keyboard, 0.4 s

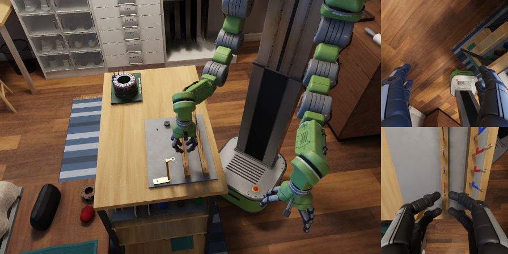R -22 958 765, 0 100 0, 99 0 15, 14, tips 18 -15 146, 18 15 146, -18 15 147, -18 -14 146. L 308 870 431, 0 100 0, -82 0 57, 126, tips 18 74 147, 18 -74 147, -18 -74 147, -18 74 147. Base. Camera 1908, 0 74 68, 100 0 0

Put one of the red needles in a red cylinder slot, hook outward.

R> d1 f22 w1 x7 thumb 0 3 0 index 0 -4 0 middle 0 -4 0 ring 0 4 0
